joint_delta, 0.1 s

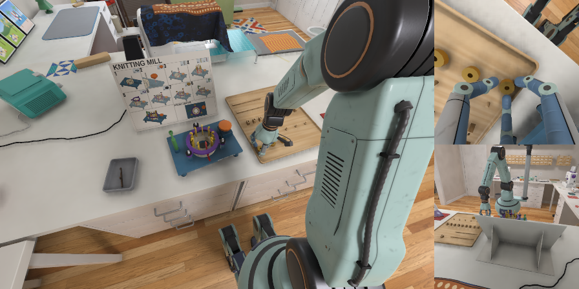R joints 16 19 121 6 31 -113, 368 -112 26, -1 0 -100, -4 100 0, 34, tips 0 -25 147, 22 12 147, -22 13 147. Torso joints 154. Camera 50 189 642, 53 -16 -83, -30 -96 0

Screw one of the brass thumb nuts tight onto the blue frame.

R500500500500500500490t500505500i495497500m504497500
